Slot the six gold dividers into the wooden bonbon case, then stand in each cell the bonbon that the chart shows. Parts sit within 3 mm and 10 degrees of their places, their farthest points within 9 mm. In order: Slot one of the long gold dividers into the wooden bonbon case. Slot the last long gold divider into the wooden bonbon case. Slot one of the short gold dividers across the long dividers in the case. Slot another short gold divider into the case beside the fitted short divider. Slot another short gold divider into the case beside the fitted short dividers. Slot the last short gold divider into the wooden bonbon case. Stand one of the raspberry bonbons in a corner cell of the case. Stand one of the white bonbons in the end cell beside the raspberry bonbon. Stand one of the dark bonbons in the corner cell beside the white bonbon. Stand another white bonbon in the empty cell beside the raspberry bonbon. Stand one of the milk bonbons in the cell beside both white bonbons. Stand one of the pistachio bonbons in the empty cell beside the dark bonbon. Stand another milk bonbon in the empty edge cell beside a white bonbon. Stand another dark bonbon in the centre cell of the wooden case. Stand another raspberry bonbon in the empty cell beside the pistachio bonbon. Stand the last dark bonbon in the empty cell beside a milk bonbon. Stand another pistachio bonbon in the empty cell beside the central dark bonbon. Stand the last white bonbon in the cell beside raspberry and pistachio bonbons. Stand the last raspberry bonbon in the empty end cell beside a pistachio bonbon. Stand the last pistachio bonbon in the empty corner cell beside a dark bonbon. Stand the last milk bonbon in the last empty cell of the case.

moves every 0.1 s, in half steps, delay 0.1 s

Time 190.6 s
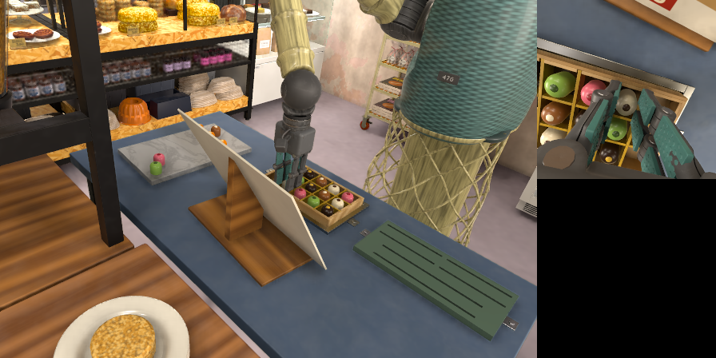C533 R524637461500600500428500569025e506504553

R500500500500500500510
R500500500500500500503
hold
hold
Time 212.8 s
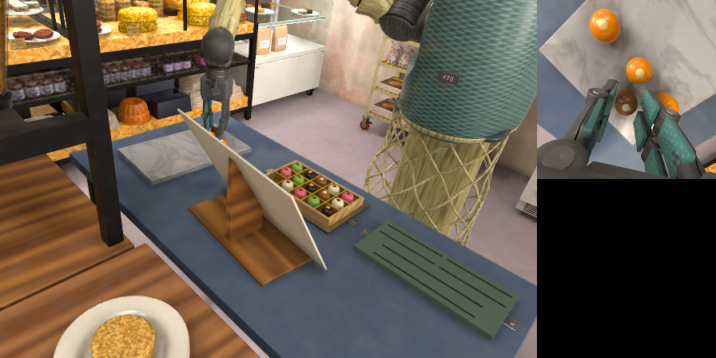C533 R472636525500600500402500522032e494518627

R500498500500500500491
hold
hold
hold
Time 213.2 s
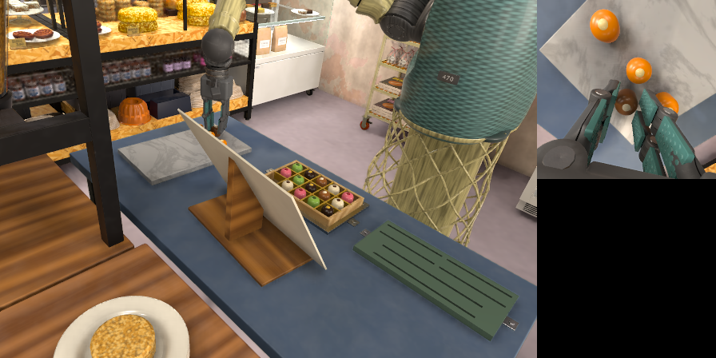C533 R472636525500600500402500522027e494518627

hold
R502500498500500500496
hold
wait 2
R502486500e501502510
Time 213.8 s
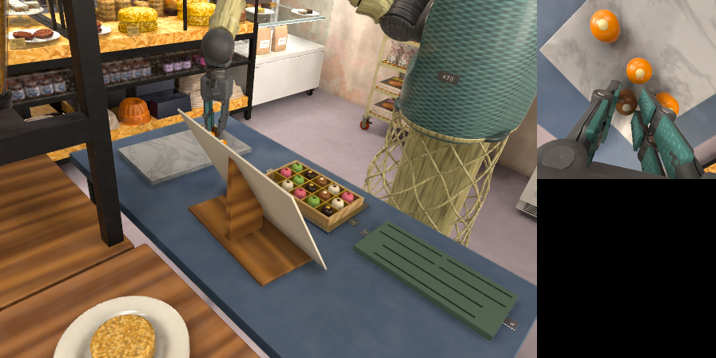C533 R472636525500600500402500522025e494517626

R502472500e504498517
R502456498e508490517
R507446493500502500500e509484511
R526452469500508500500e506472483
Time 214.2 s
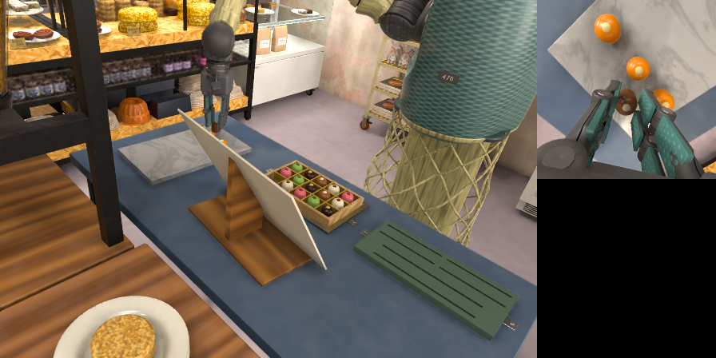C533 R472631525500600499402500522025e495517629

R545468445500516500500e502462448
R557486426502520500500e502458422
R564496419500522500500e501464411
R566502420500520500500e503470410
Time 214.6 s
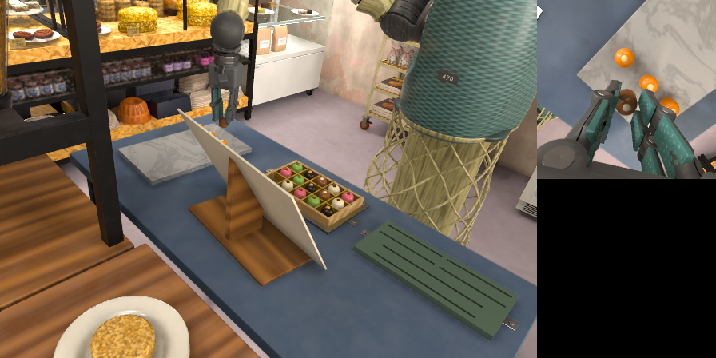C533 R480623515500600500405500532025e496509620

R566502420498520500500e505474410
R566502420498522498500e509476408
R567500418498522498500e511476407
R566500420500522500500e515478407
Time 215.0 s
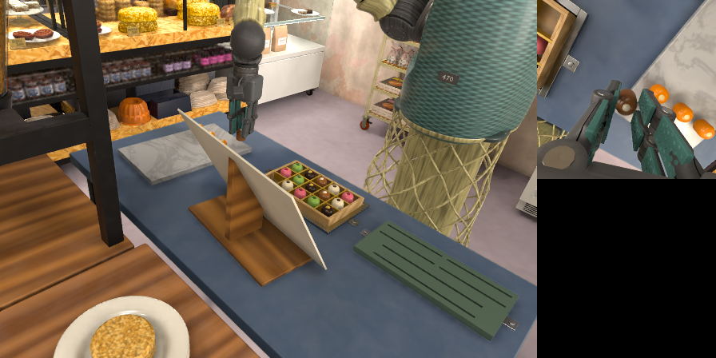C533 R494624498499600500411500546025e497503600

R566500420500522500500e517482407
R566502420498522500500e521484408
R562502421498520500500e525486410
R555514432498518500500e522496418
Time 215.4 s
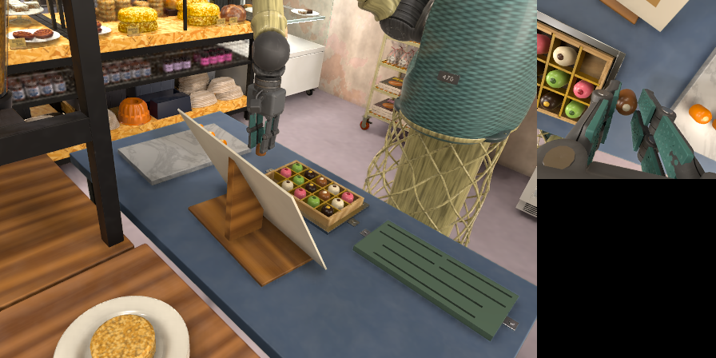C533 R508624480499600500420499560025e501499579

R545526447500516500500e517504430
R526530471498512498500
R507528489
R500516500
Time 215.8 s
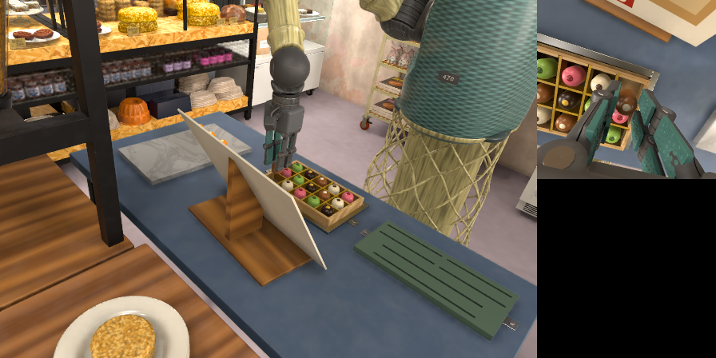C533 R517629468500600500428500569025e505499564

hold
hold
hold
R500508500
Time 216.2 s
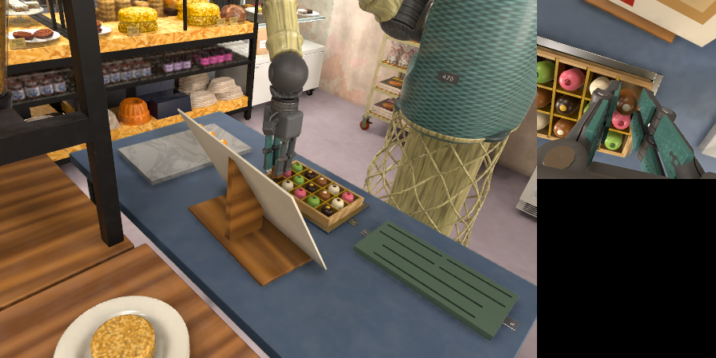C533 R517631468500600499428501569025e504500563

R498518500
R500524500
R502524500
R502518502
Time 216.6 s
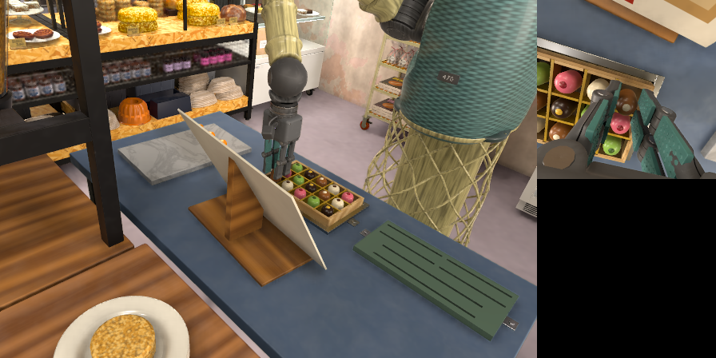C533 R517634468500600499428501569025e504501561

R500512502
R500506500
hold
hold
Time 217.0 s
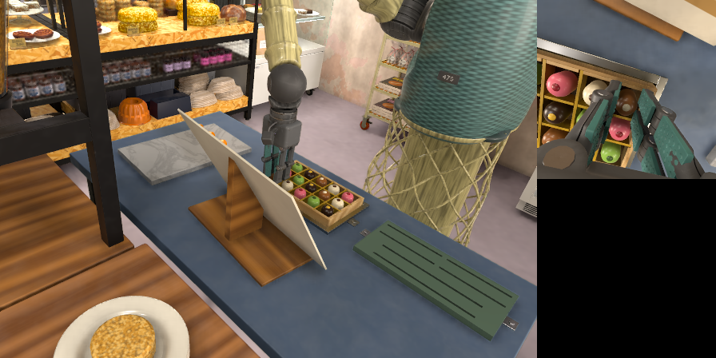C533 R517637469500600499428501569025e504502560

R500500500500500500510
R500500500500500500503
hold
hold
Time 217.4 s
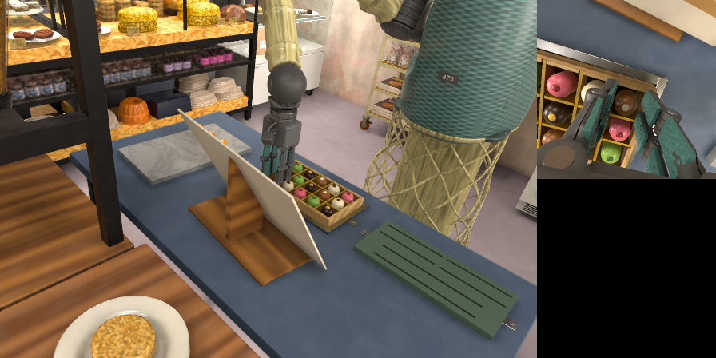C533 R517637469500600499428501569031e504502560

hold
hold
hold
R500486500e499498508
R500468500e500490516
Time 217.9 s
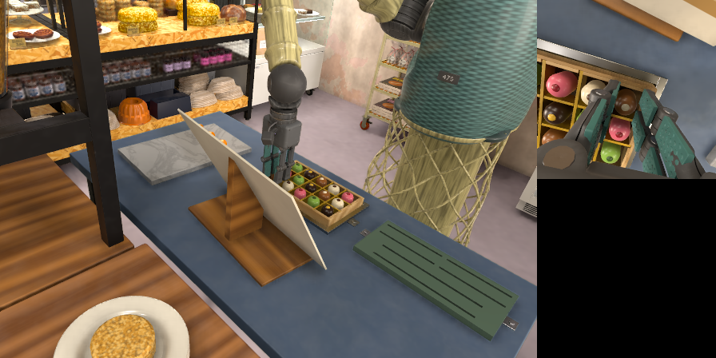C533 R517637469500600499428501569028e504502560

R497442506e505474529
R494424517e504464547
R481418538e499464572
R468424561e495470592
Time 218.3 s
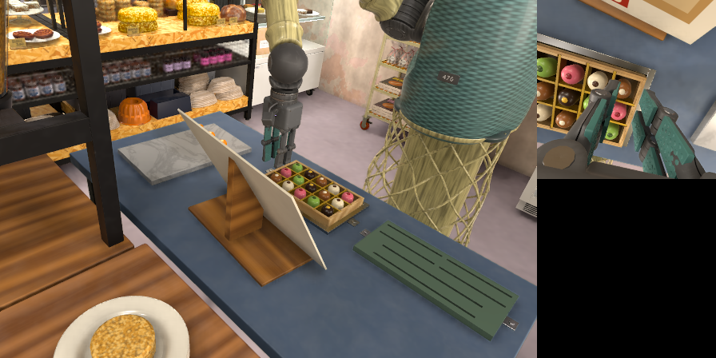C533 R516624471500600499428501569028e505497566

R460436578502500500500e491480604
R457446583e491486608
R460452580e493492602
R463458570e499494591
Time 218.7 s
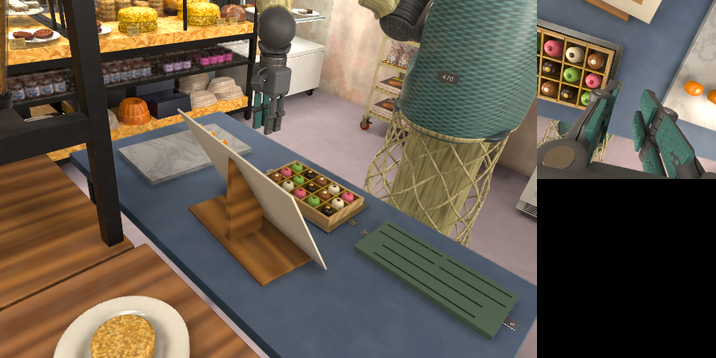C533 R507611487500600499428501569028e503492588

R474468551e500498566
R482480532e501500542
R492492513
hold
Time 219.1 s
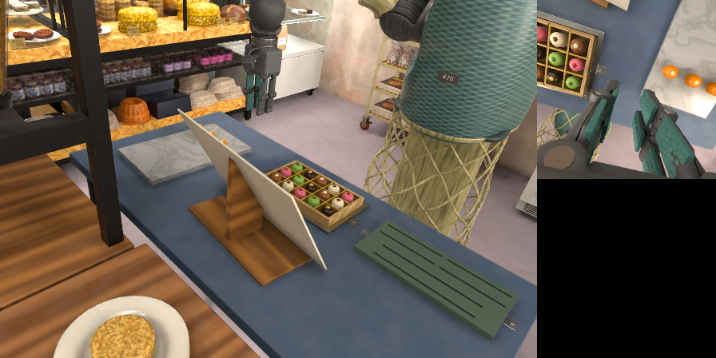C533 R502605497500600499428501569028e503492604

hold
hold
hold
hold
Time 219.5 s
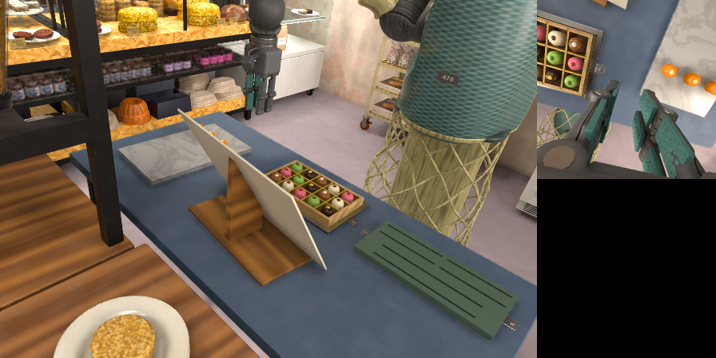C533 R502605497500600500428500569028e503492604

hold
hold
hold
hold
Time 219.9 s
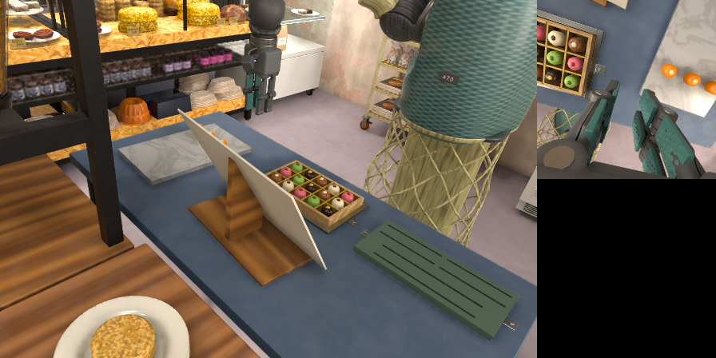C533 R502605497500600500428500569028e503492604

hold
hold
hold
hold
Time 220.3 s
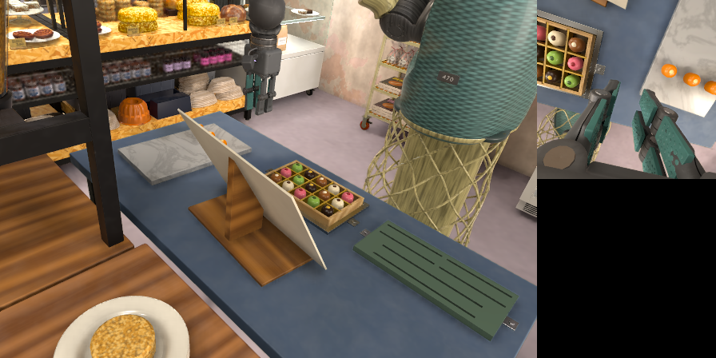C533 R502605497500600500428500569028e503492604

done
